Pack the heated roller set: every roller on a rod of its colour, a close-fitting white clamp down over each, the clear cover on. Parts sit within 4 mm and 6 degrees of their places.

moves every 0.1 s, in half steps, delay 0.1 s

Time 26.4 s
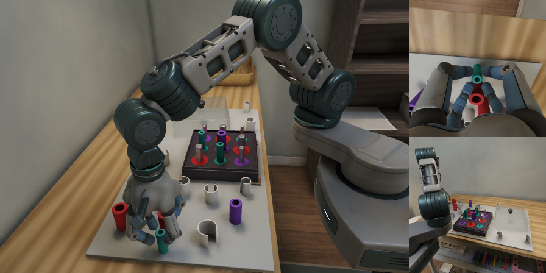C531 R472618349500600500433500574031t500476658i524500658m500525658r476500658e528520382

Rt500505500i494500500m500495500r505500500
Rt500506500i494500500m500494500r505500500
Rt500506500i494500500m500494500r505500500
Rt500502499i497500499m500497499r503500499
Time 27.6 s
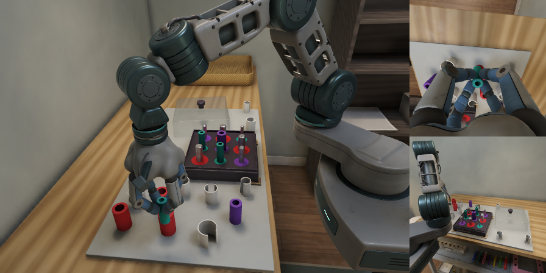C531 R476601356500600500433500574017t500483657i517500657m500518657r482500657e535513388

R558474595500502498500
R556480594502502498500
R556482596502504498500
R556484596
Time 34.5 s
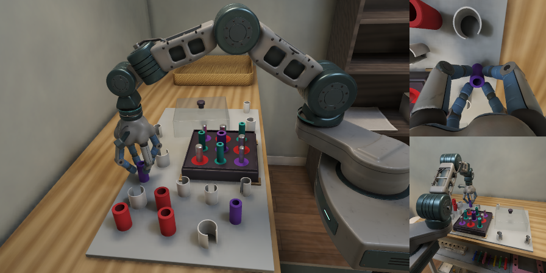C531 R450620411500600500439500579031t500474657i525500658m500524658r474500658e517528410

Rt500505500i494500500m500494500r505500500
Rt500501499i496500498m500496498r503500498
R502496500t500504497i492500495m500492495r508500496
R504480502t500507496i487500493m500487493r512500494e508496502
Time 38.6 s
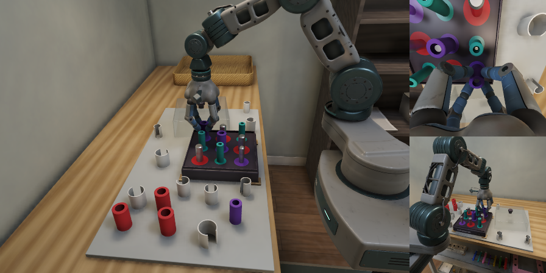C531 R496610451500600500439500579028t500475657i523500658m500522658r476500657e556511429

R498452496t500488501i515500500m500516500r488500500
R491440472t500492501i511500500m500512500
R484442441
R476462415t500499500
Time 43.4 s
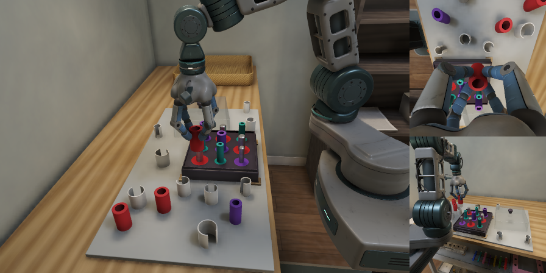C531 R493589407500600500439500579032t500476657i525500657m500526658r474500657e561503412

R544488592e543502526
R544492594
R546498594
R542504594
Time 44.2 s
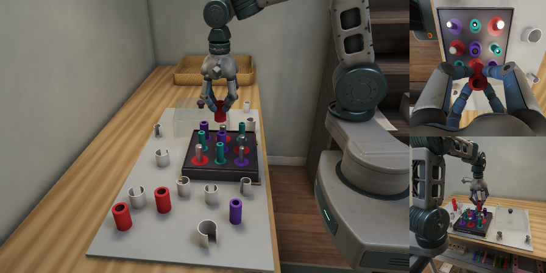C531 R510590446500600500439500579032t500476657i525500657m500526658r474500657e575502422

R507522514
R504508504
hold
hold
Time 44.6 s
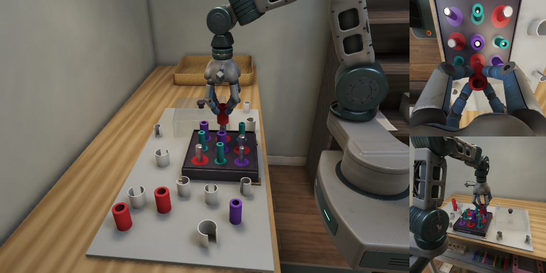C531 R512594449500600500439500579032t500476657i525500657m500526658r474500657e575503424

hold
R500512498504500502500
R502528496506500504500
R502544496
R500552498502500500500
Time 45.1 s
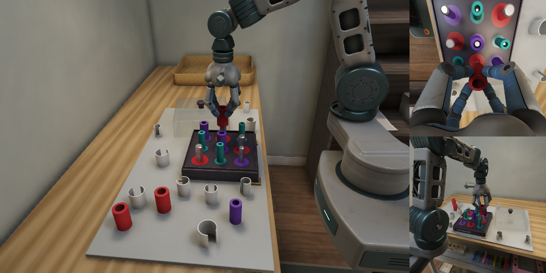C531 R512597449499600502439498579032t500476657i525500657m500526658r474500657e575503424

R498550500
R500542500
R500528500
R500518500
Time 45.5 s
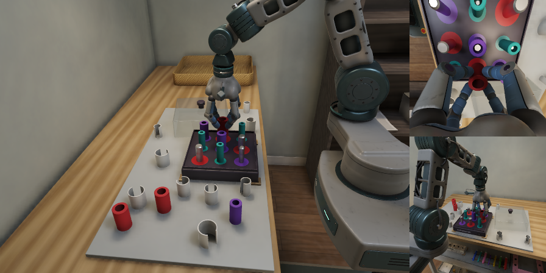C531 R512607449499600503439497579032t500476657i525500657m500526658r474500657e571505425

hold
R500502500
hold
hold
R500500500t500504499i494500498m500493498r506500498
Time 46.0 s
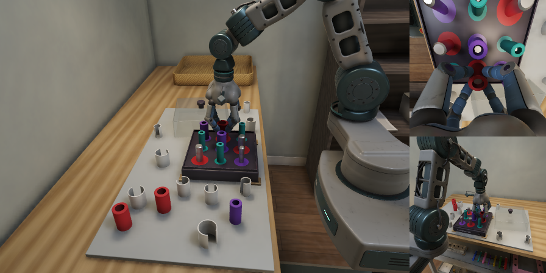C531 R512610449499600503439497579032t500476657i525500657m500526658r474500657e570505425

R500502500t500499500i499500500m500499500r499500500
Rt500498500i502500500m500502500r498500500
R500496500t500496500i504500500m500504500r496500500
R500474500t500490499i510500499m500510499r490500499
R496452496t500489499i511500499m500510499r490500500
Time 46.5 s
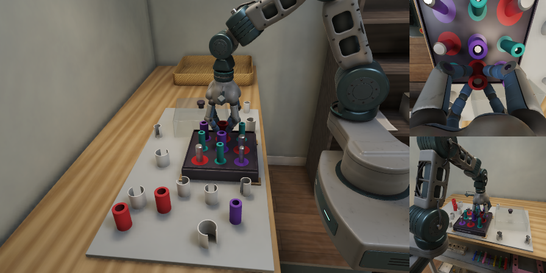C531 R512609449499600503439497579038t500472658i528500658m500529658r471500657e570505425

R483440475t500493500i507500500m500507499r494500500
R466442451m500502500
R451462426e483500479
R444486414498500498500e469506481
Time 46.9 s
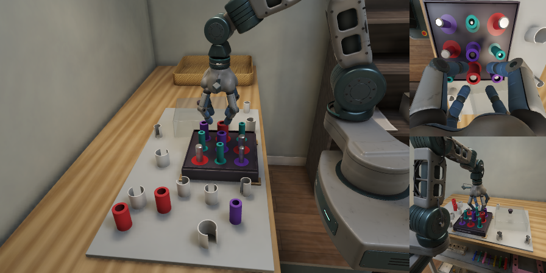C531 R507597442498600503439497579055t500463657i537500657m500537657r463500657e572503422

R440502409
R436510409
R438516409498500500500
R442518409
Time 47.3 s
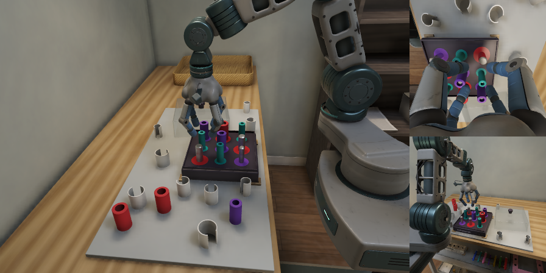C531 R495598422500600502439498579055t500463658i537500658m500537658r463500657e563504417

R442520411
R440522411498498500500
R440526411
R440528413498500500500e439530465
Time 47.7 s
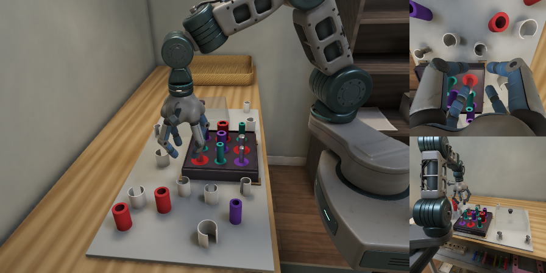C531 R483602403500600501439499579055t500463658i537500658m500537658r463500657e550507410

R442530413
R445534418
R455534434498500502500
R470528455
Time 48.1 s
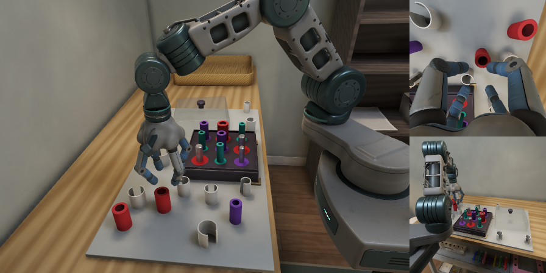C531 R471609385501600501439500579055t500463658i537500658m500537658r463500657e536514402

R487516479
hold
R500500500
hold
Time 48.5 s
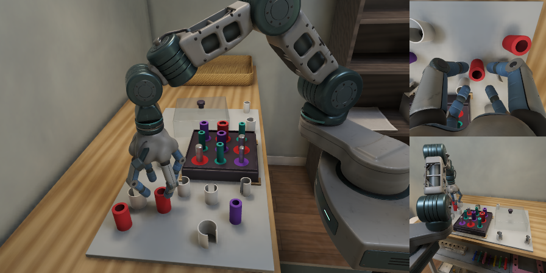C531 R468612381500600500439500579055t500463658i537500658m500537658r463500657e532516398

hold
R500516500t500505500i495500500m500495500r504500500
R500532500
R500536500t500505500i495500500m500495500r504500500
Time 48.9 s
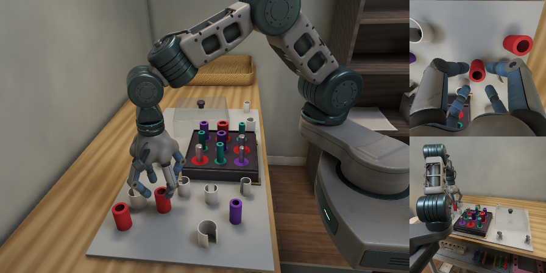C531 R469614381500600500439500579050t500465658i535500658m500535658r465500657e531517398

R500530500t500505500i495500500m500495500r504500500
R500518500t500505500i495500500m500495500r504500500
Rt500505500i495500500m500495500r504500500
Rt500505500i495500500m500495500r504500500
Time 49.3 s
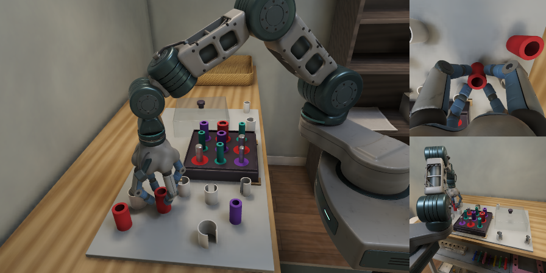C531 R469620381500600500439500579038t500472658i529500658m500529658r470500657e529519398

Rt500505500i495500500m500495500r504500500
R500500502t500500499i495500500m500499500r504500501
R500496502t500502499i498500499m500498499r501500500
R506478504t500505498i494500497m500493497r505500498
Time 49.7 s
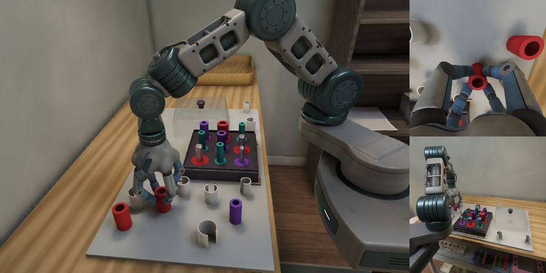C531 R469620381500600500439500579035t500473658i526500658m500527658r473500658e529519398

R514456511t500509497i489500495m500488495r510500495
R529434525t500510496i487500494m500485494r512500494
R546426538m500486494
R560430551
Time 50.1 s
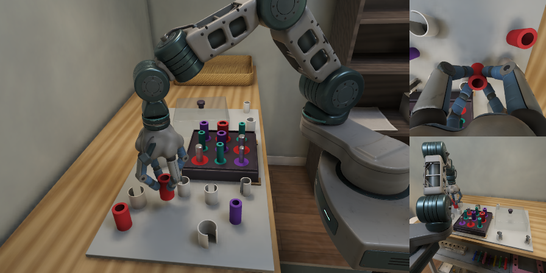C531 R473609385499600500439499579032t500475657i525500657m500526658r474500657e535514400

R568440557
R571448561
R573454563
R575460565
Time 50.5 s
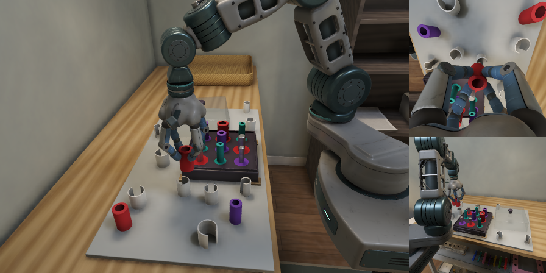C531 R487597397499600500439499579032t500475657i525500657m500526658r474500657e551506408

R577466565
R577472567
R579476567
R579482567
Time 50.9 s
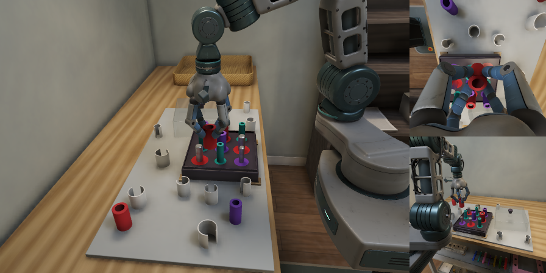C531 R503590411499600500439499579032t500475657i525500657m500526658r474500657e569501414

R581490568
R579502569
R575512565
R556526548
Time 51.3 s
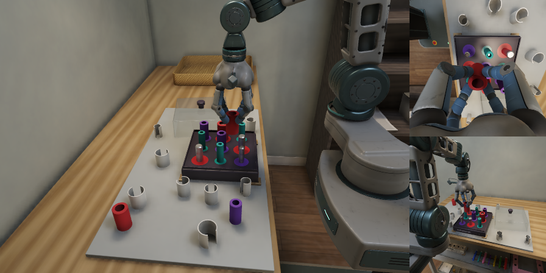C531 R519589426499600500439500579032t500475657i525500657m500526658r474500657e586499416

R533534527
R512524511
hold
R500500500
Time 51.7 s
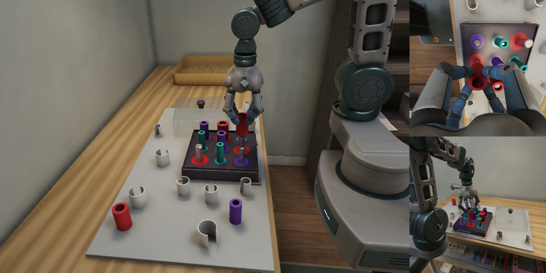C531 R526594432500600500439500579032t500475657i525500657m500526658r474500657e590499417

hold
hold
R500512498
R500526498502500502500
R500544498
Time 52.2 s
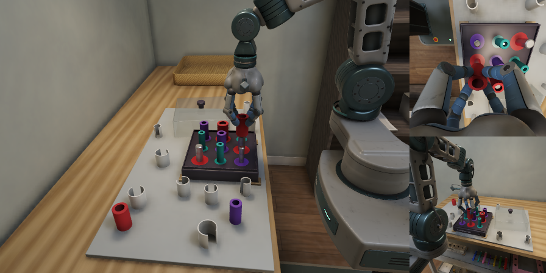C531 R526596431500600500439500579032t500475657i525500657m500526658r474500657e590499417

R500552498
R500552500e478512507
R500542500
R502528500
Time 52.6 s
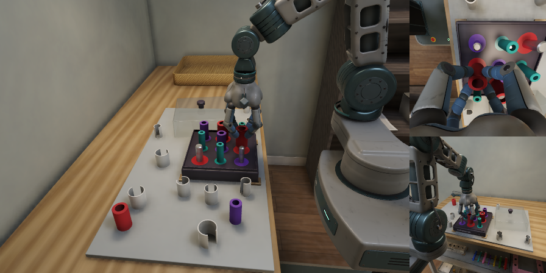C531 R526607431499600501439499579032t500475657i525500657m500526658r474500657e585500418

R500516500
R500508500
hold
hold
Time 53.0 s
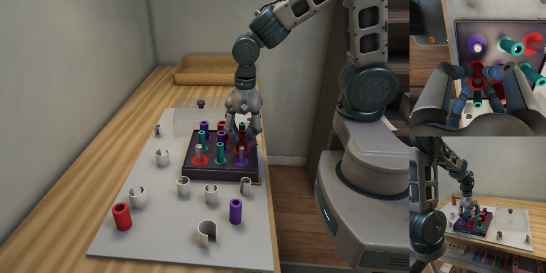C531 R526610431499600501439499579032t500475657i525500657m500526658r474500657e583501418

hold
R500500500t500504499i494500498m500493498r506500498
R500502500t500499500i501500500m500499500r501500500
Rt500498500i502500500m500502500r498500500
R500496500t500496500i504500500m500504500r496500500
R500476498t500493500i507500500m500507500r493500500
R498452492500498500500
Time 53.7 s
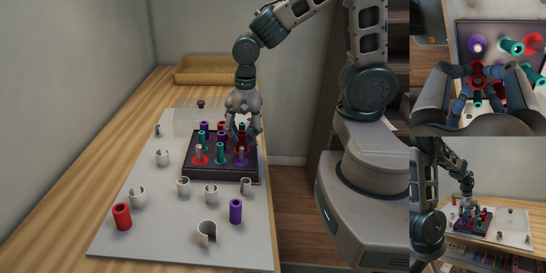C531 R526609431499600501439499579038t500472658i528500658m500529658r471500657e583501418

R492446460500496500500i504500500m500503500r498500501
R483458421500494498500t500499500
R478482397498494498500r501500500
R477502391498494498500
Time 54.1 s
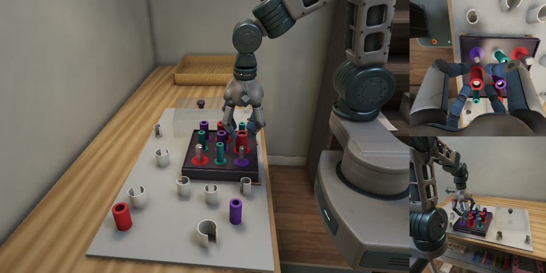C531 R524599420499600501437499577048t500467658i533500658m500533658r467500658e588500416

R479516391498494500500
R477522389500494500500
R479528391500494500500r499500500
R479530393498494500500
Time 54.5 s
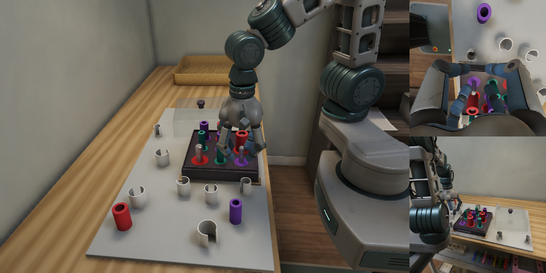C531 R519603397500600501433499575048t500467658i533500658m500533658r468500657e581500413

R479532393498492500500e442514459
R478532397498492500500
R486530415
R486524441498496500500
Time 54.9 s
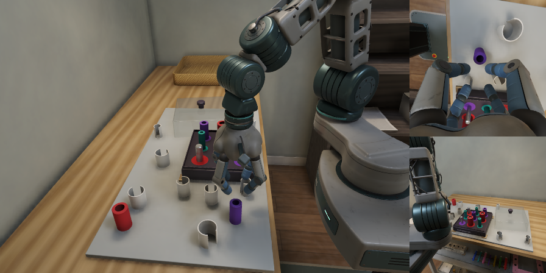C531 R516610375500600501430499571048t500467658i533500658m500533658r467500657e568502404

R493514470
hold
hold
hold
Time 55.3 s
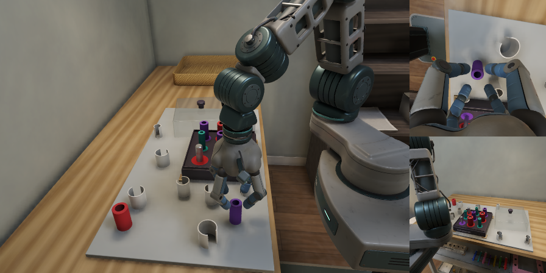C531 R514612369500600501429500570048t500467658i533500658m500533658r467500657e563504400

hold
R500516500t500505500i494500500m500494500r505500500
R500532500
R498536500t500505500m500494500r505500500
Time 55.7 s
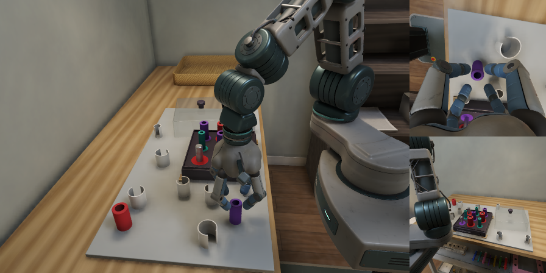C531 R515615369500600500429500570043t500469658i531500658m500531658r469500657e562504400

R498530500t500505500i494500500m500494500r505500500
R500518500t500505500i494500500m500494500r505500500
Rt500505500i494500500m500494500r505500500
Rt500505500i494500500m500494499r505500500
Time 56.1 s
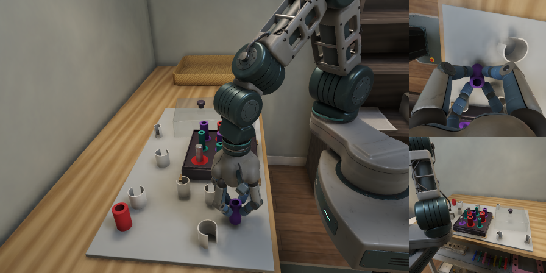C531 R514620369500600500429500570029t500475658i524500658m500524658r475500657e559506398

Rt500501500i494500500m500498499r505500500
Rt500502499i496500498m500495498r503500499
R502498504t500506497i492500496m500491496r507500496
R503480516t500509496i488500493m500486494r512500494
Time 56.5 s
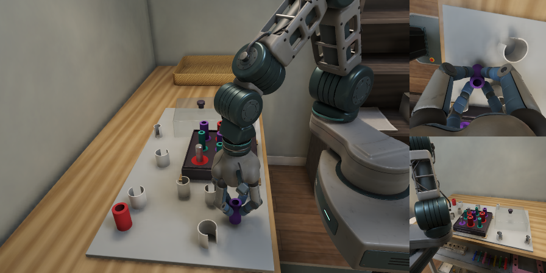C531 R514620369500600500429500570027t500477658i522500658m500522658r476500658e559505398

R507460532i487500494r512500494
R512442555500502500500
R517432575m500487494
R518430587500502500500i488500494
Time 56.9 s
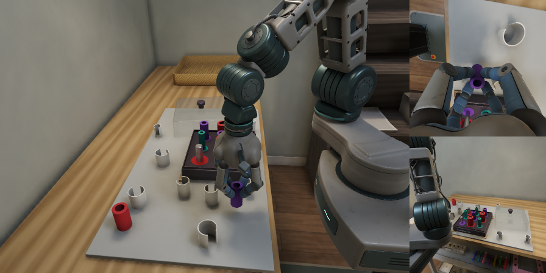C531 R516610377500600500429500571024t500478657i521500658m500521658r477500657e566503403

R520432589
R520438591
R520442595502502498500
R520452601
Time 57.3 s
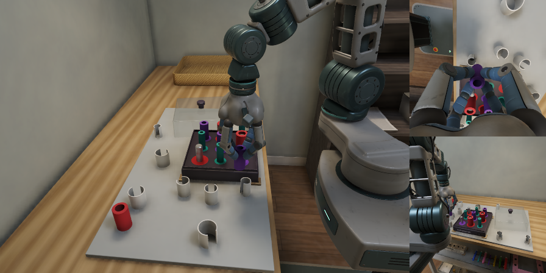C531 R520597397499600500430500571024t500478657i521500657m500521658r477500657e581499412

R520466599
R517496575
R510522544502502500500
R503522520
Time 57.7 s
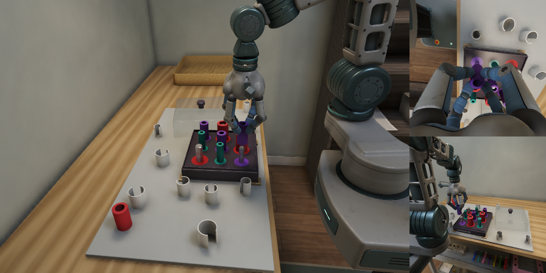C531 R524592414500600500431500572024t500478657i521500657m500521658r477500657e590499415

hold
R500502500500500500500
hold
hold
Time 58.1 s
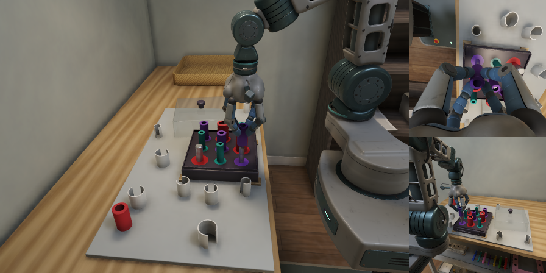C531 R524594416500600500431500572024t500478657i521500657m500521658r477500657e590499415

R500512500
R498526498502500500500
R498542498
R500552498
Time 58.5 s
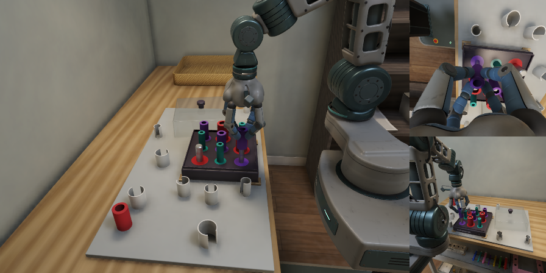C531 R523598416500600501431499572024t500478657i521500657m500521658r477500657e588499415

R502552500
R500542500
R498528500
R500518500
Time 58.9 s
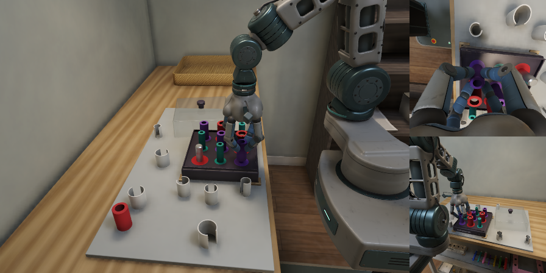C531 R523608416500600501431499572024t500478657i521500657m500521658r477500657e582500415

hold
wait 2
R500500500t500504498i494500497m500493497r506500497
R500502500t500499500i501500500m500499500r501500500
Rt500498500i502500500m500502500r498500500
